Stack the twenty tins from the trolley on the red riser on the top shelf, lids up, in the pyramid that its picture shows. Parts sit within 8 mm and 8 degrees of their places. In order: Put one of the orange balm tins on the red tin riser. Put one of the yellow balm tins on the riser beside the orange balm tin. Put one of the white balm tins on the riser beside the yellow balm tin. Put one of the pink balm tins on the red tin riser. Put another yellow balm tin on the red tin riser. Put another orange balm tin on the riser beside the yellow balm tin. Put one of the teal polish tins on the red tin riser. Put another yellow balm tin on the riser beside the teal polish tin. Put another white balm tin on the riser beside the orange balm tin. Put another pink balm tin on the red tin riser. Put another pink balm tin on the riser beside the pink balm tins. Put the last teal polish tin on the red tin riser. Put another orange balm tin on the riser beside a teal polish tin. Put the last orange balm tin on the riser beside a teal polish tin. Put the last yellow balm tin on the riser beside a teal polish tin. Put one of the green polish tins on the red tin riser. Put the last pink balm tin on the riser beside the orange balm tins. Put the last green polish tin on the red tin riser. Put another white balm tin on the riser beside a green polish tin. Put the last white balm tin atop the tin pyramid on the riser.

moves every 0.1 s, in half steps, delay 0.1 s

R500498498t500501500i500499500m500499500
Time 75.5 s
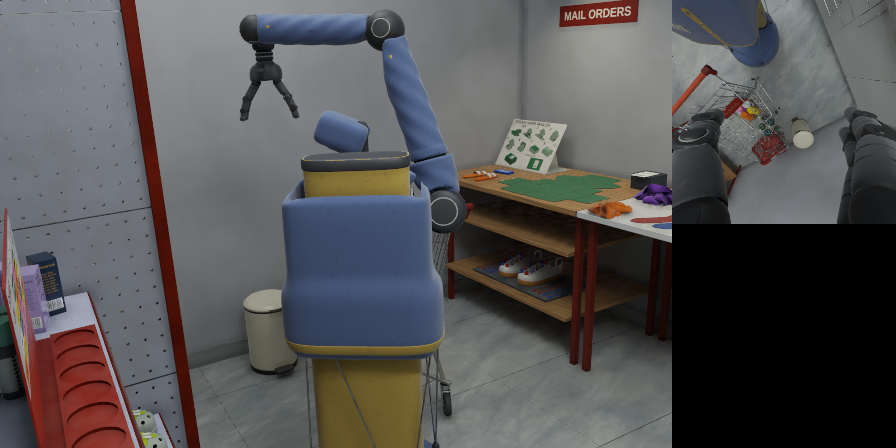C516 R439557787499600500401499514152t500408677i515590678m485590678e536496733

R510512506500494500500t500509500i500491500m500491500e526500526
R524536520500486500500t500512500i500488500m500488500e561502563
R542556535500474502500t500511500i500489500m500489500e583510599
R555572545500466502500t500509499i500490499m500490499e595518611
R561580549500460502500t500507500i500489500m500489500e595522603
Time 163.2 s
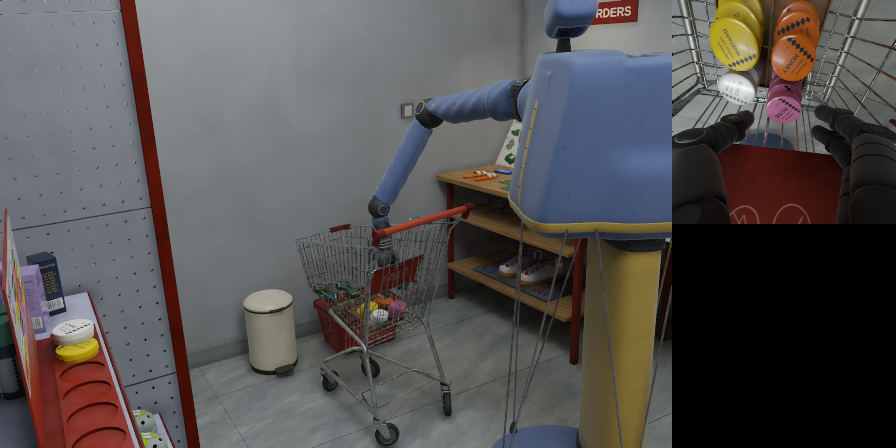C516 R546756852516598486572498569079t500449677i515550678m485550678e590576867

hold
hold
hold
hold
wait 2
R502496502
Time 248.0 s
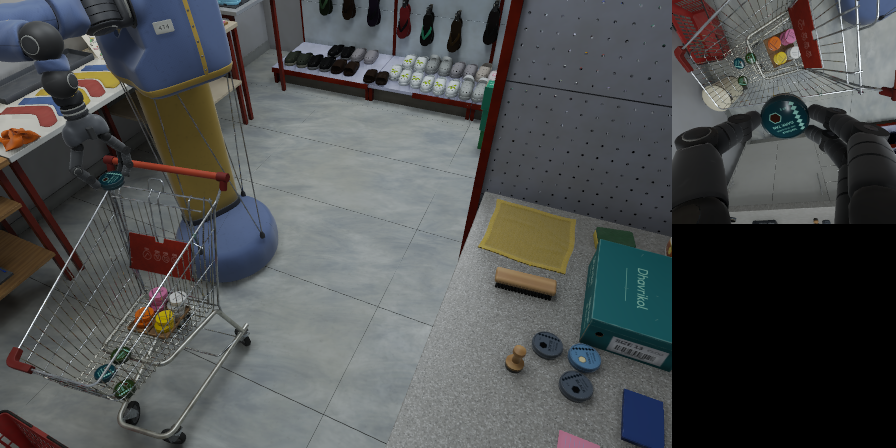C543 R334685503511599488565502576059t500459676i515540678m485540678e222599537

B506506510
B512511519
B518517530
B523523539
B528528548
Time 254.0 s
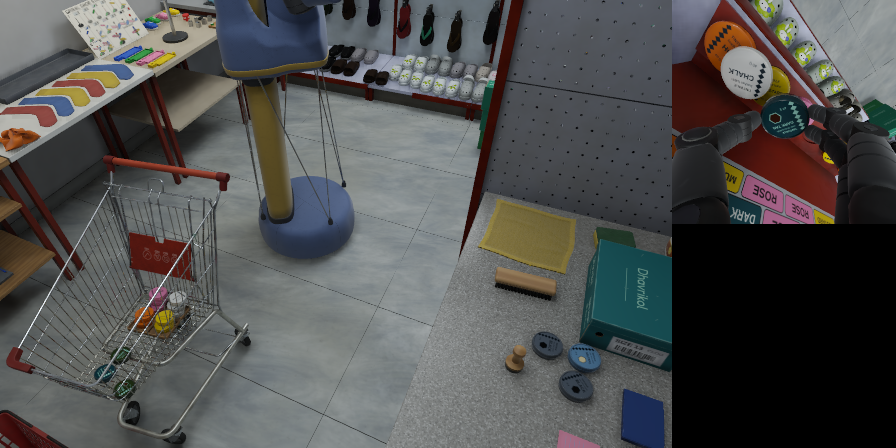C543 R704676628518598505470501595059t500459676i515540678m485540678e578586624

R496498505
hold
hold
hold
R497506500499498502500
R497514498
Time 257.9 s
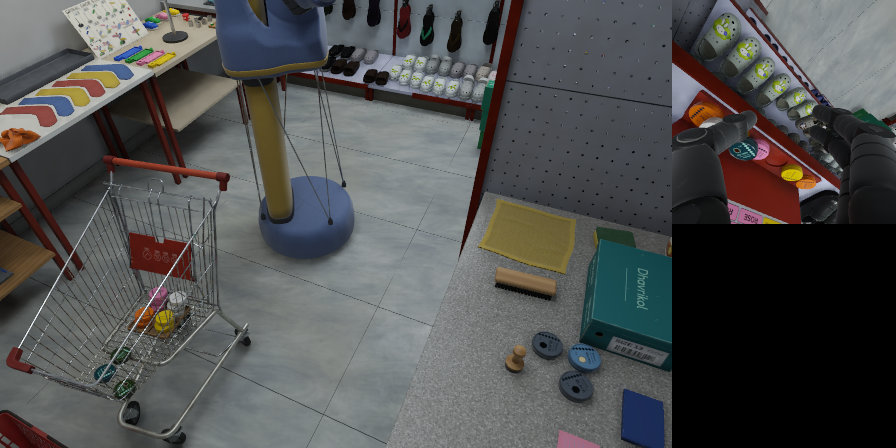C543 R659672639518598504469502595072t500452676i515547678m485547678e545583586

R383530510502498504500
R381532508e440532443
R383534510502500504500e441534446
R388532509e444538451
R398530506502500504500e448540456
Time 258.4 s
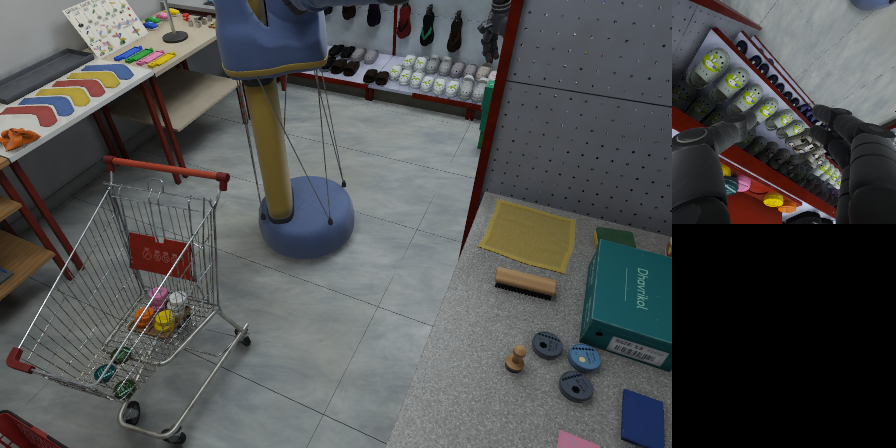C543 R632679642518598504468502595072t500452676i515547678m485547678e531589573

R416526505e456534465
R432520504e465526474
R459512504
hold
hold
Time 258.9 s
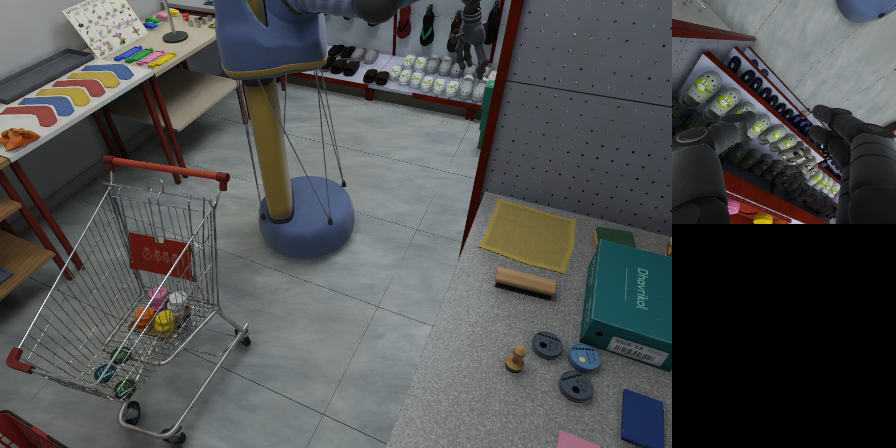C543 R612685643517598505468501595072t500452676i515547678m485547678e521596565

hold
hold
hold
R496494499
hold
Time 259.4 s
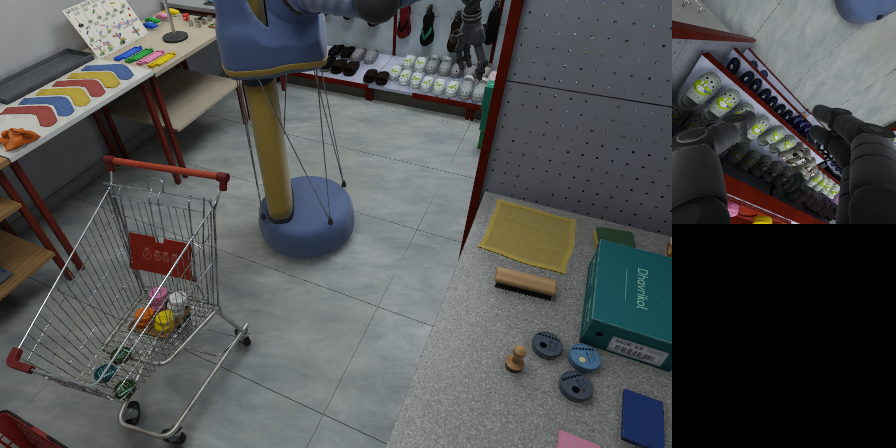C543 R612686643516599505468500595072t500452676i515547678m485547678e521596565

hold
hold
B499500498
B495498491
B489495480
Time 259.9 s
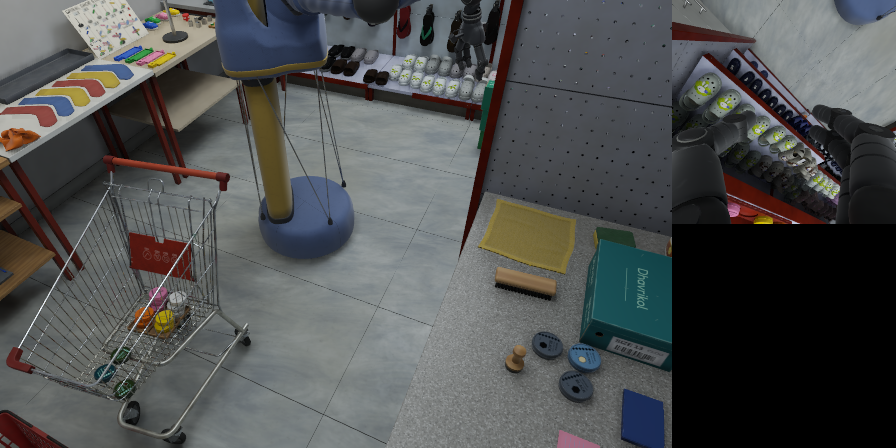C543 R610686641516599505469500595072t500452676i515547678m485547678e518596564

B483492469
B477490460
B471488451
B467486442
B463484434
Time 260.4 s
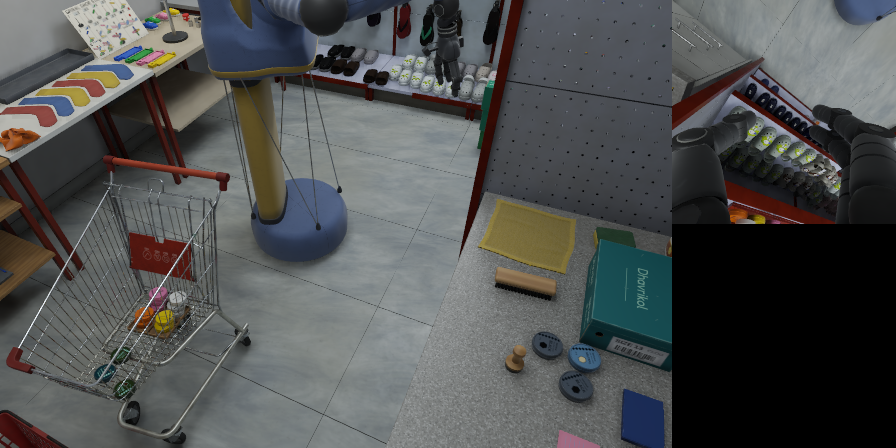C543 R578685607517599502485500599072t500452676i515547678m485547678e475596546

B459483427
B456483423
B454482420
B454482419
B453482419
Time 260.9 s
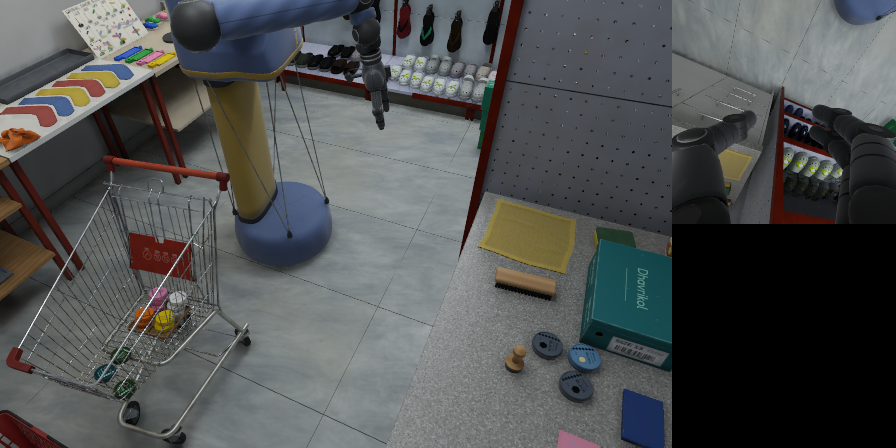C543 R519685567517599498510500599072t500452676i515547678m485547678e412596534

B454482420
B456483424
B459484428
B463485435
B467486441
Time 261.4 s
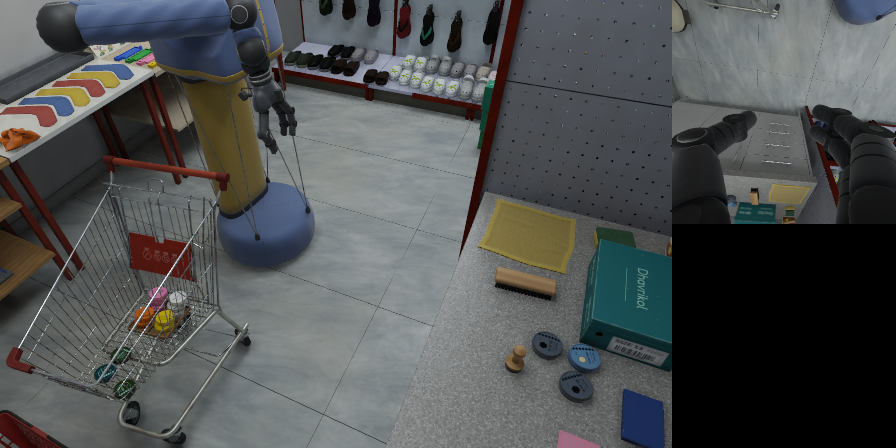C543 R443685541516598494537500593072t500452676i515547678m485547678e331596540

B472488450
B477490459
B483493470
B489495480
B495498491
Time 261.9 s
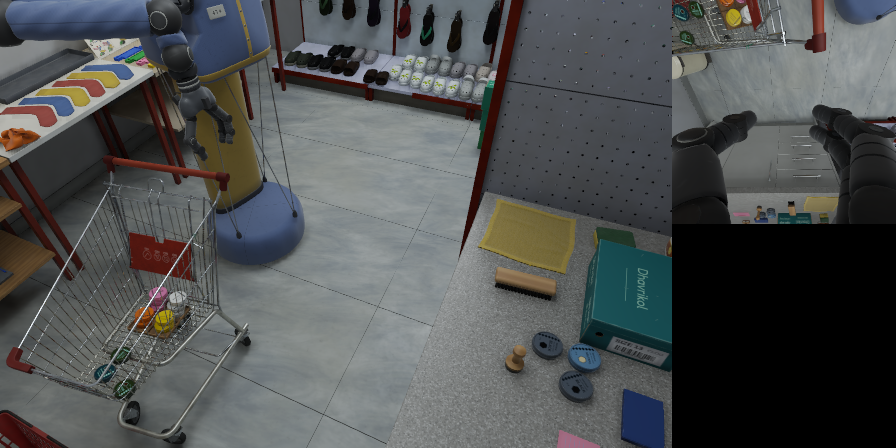C543 R399685536515598491551500586072t500452676i515547678m485547678e284596554

hold
hold
hold
hold
R474514495499490502500t500496500i500503500m500503500
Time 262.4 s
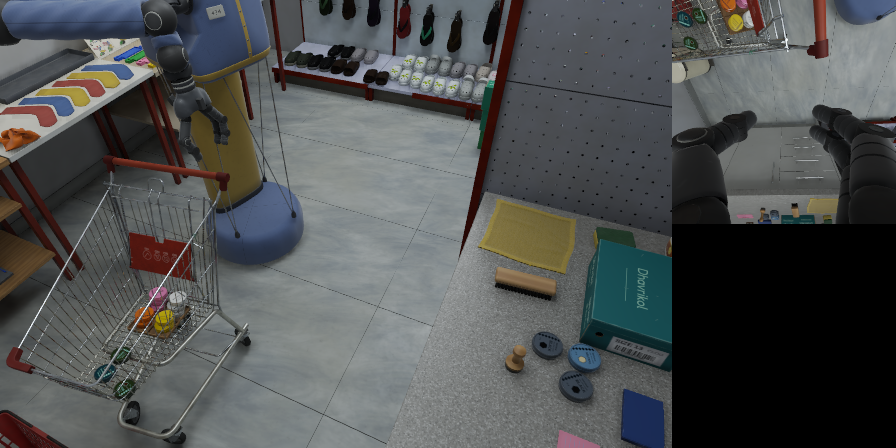C543 R397686536514599491552500585072t500452676i515547678m485547678e279596556

R452534484498478503500
R432552474496468505500i500503500
R418562469494460508500
R410570467494452511500
R406574465494446511500e438546526
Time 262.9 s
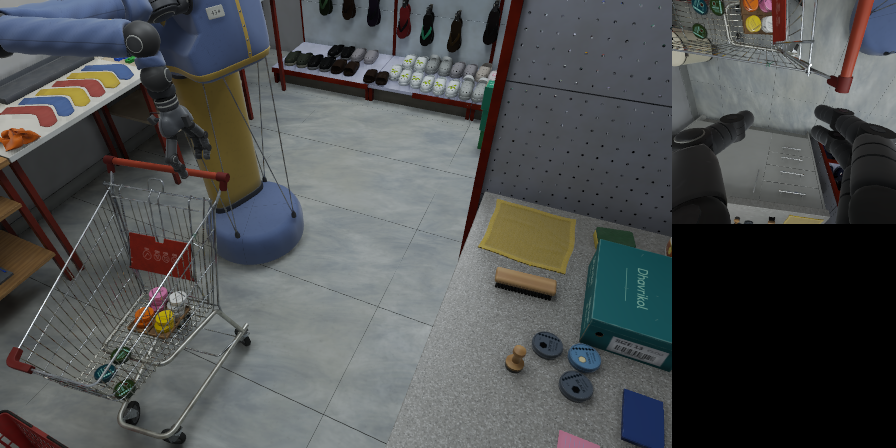C543 R379700529511599492522505597079t500448676i515550678m485549678e266608560

R409576464494442511500
R409576464494440511500
R411578466496438512500
R414576465496436512500
R420576467497436510500
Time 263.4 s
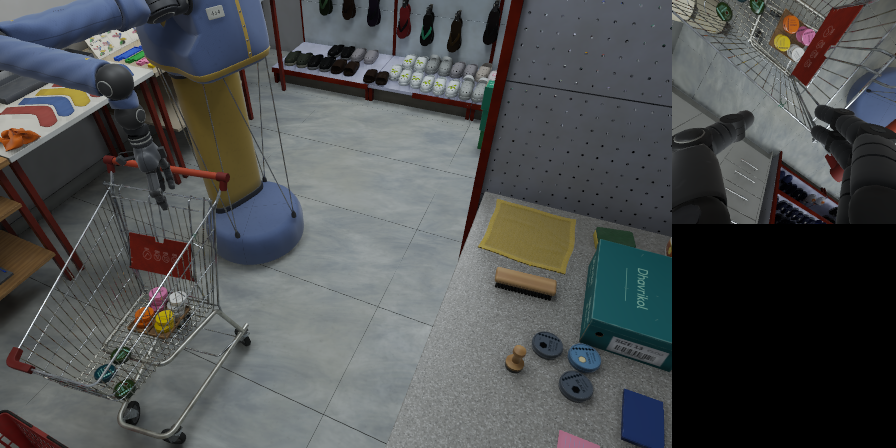C543 R357720520506600495472507596079t500448676i515550678m485549678e255618565

R421576468497436510500
R424578468497436510500
R428580469497436510500
R433582470500438510500e500508500
R437586470500438510500e509502494
